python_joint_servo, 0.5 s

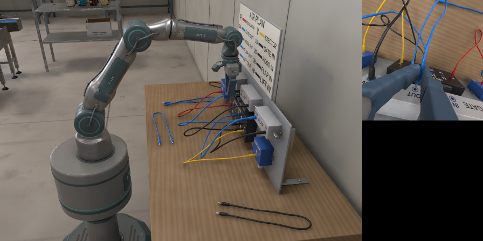R joints -9 28 73 0 78 3, 633 95 1038, 3 0 -100, -10 99 -1, 8. Torso joints 50. Base. Camera 414 -1222 1663, 0 87 -50, 100 -1 -1
arm.servo_j([-0.160, 0.484, 1.267, -0.007, 1.358, 0.059])
arm.gripper.move(0.008)
torso.move(0.050)
base.move(0.000, 0.000, 0.000)

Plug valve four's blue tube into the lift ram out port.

arm.servo_j([-0.159, 0.506, 1.233, -0.008, 1.368, 0.058])
arm.gripper.move(0.006)
